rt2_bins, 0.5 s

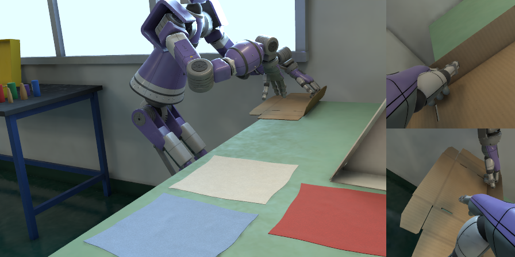R 444 -111 877, -6 -23 -97, 18 95 -24, 96, tips 15 -6 124, 25 140 101, 4 151 104, -12 129 110. L 528 174 811, -1 -1 -100, -100 6 1, 0, tips 65 -96 80, 23 -80 105, 5 -84 111, -13 -78 106. Base. Camera 864 -1735 1228, -41 87 -27, 91 41 -8

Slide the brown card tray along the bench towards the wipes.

0 128 128 128 128 128 128 0 128 128 128 128 128 128 128 128 128 128 128 128 137 163 128 128 128 133 255 128 128 128 128 128 128 128 128 128 128 128 128 116 102 124
